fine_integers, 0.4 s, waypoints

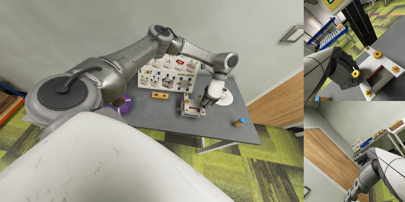R 378 -479 326, 94 30 -17, 31 -95 6, 104, tips 9 -10 133, 25 112 135, 7 113 135, -11 113 131. L 546 3 118, 0 -1 -100, 94 34 0, 21, tips 15 -31 134, 26 -68 135, 7 -68 136, -11 -43 71. Base. Head 38 57. Camera 110 41 619, 43 34 -84, 62 -79 0
37776,-47876,32589,-22540,-4255,-19122,10370,876,-997,13307,2490,11225,13492,653,11269,13534,-1139,11309,13134,54576,285,11833,17992,25703,-90,2055,1542,-3130,13379,2555,-6838,13550,713,-6771,13597,-1056,-4343,7127,0,0,0,6641,9869

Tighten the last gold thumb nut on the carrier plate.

37814,-47829,32597,-22538,-4266,-19133,10370,877,-993,13309,2491,11221,13493,655,11266,13535,-1140,11305,13136,54629,276,11729,25518,18204,23,389,1602,-4190,13165,2500,-6354,13389,661,-6178,13352,-1056,-4343,6927,87,-36,1,6623,9869
